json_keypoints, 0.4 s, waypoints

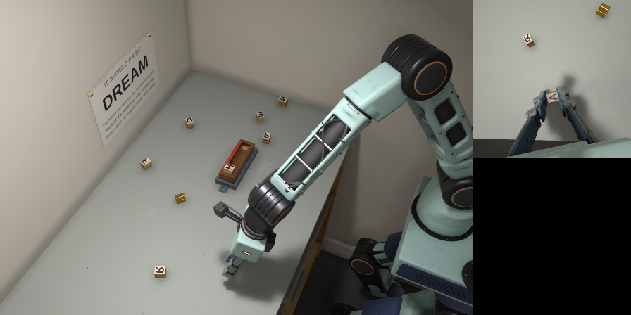R 445 325 886, 27 9 -96, 21 -98 -3, 25. Base. Camera 204 816 1916, 27 -59 -76, -90 -43 1
{"arm": {"points": [412.4, 314.8, 1001.0, 439.9, 347.3, 886.6, 449.4, 303.4, 885.2]}, "base": [0.0, 0.0, 0.000]}

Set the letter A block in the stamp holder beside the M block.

{"arm": {"points": [426.2, 284.1, 1047.4, 457.7, 306.9, 933.5, 456.5, 287.1, 930.9]}, "base": [-0.2, 0.2, 0.000]}
